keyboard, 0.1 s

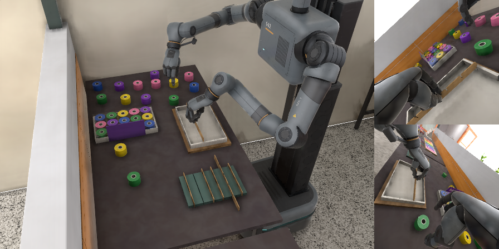R -73 869 1368, 0 100 1, -30 1 -95, 41, tips 17 7 124, 27 85 125, 6 44 75, -13 40 67. L 22 942 1150, -6 100 -3, 99 6 15, 0, tips 17 -42 123, 24 -55 124, 6 -53 124, -13 -42 57. Base. Camera 997, -1 65 76, 100 1 0

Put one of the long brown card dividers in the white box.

R> x1 L> a1 f1
